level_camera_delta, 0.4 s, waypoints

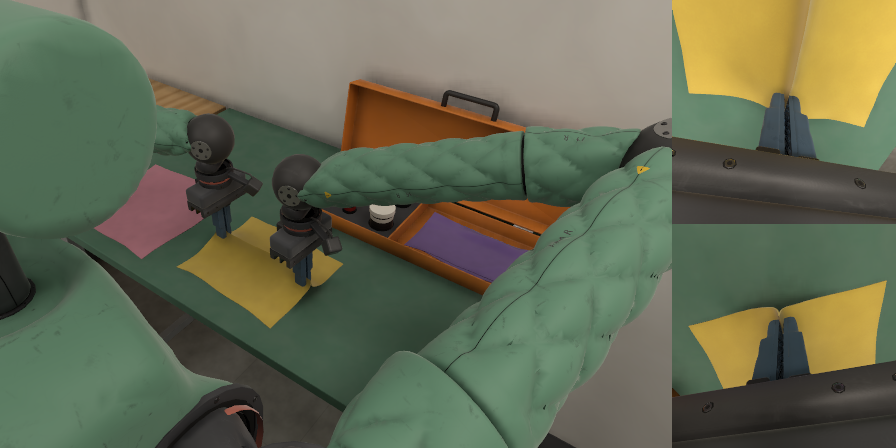R -52 676 684, 0 100 -1, -62 -1 -78, 2. L -218 676 815, 0 100 0, -62 0 -79, 2. Camera 714, 1 63 78, 100 -1 0

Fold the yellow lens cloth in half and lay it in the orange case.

R501455500500498500498 L501455500501499500498
